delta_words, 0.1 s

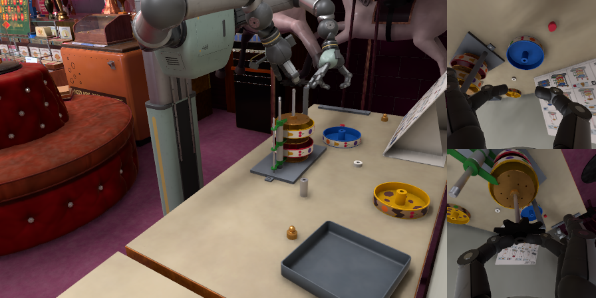R 202 307 1119, 46 87 17, -22 -8 97, 17, tips 0 -20 129, 23 77 145, 0 15 131, -23 78 145. L 396 404 1318, 4 86 -51, 97 8 21, 42, tips 0 31 129, 23 -102 129, 0 -29 130, -23 -99 132. Base. Camera 1385, -3 43 90, 100 6 0

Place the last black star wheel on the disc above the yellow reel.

R left 2 down 9 tipaway 0 close 15t500519488i500500500m500472480r500499500 L right 0t500500500i500500500m500499500r500496496 B500500500
